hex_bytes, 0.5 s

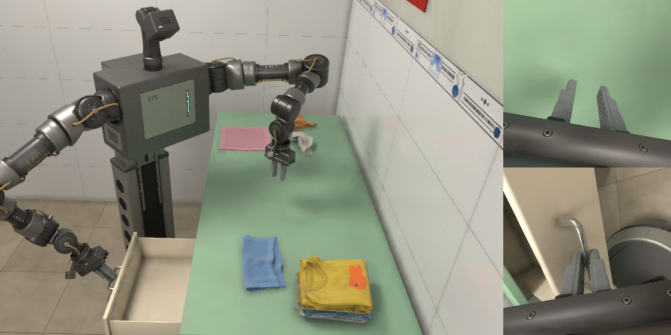R -444 1127 1070, 62 78 0, -78 62 0, 10. L 132 916 1416, 0 100 0, -76 0 65, 30. Base. Camera 1838, 2 53 85, 100 -3 0

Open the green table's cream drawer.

7FE87C79F800800800F40800800800800800800BAA800800800
